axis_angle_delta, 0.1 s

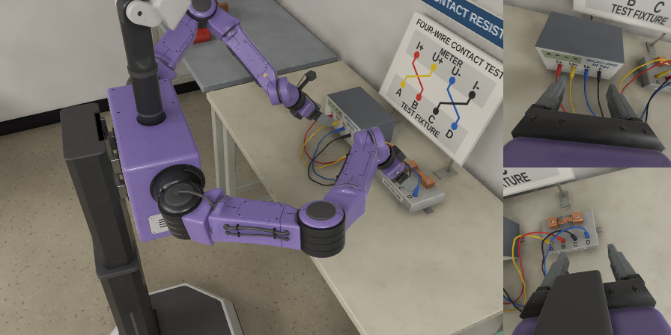R 677 -167 143, 64 6 -76, 9 -100 -1, 75. L 607 189 125, 77 6 -64, 9 -100 0, 76. Base. Camera -20 -963 1060, 23 70 -67, 95 -32 0

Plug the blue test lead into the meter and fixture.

right position: -3.3 -0.2 4.7; rotation: -0.73 0.68 0.00 0.5; gripper: 9.4
left position: -3.4 -0.3 4.5; rotation: 0.66 0.75 0.00 0.5; gripper: 9.4
base: 0.0 0.0 0.0
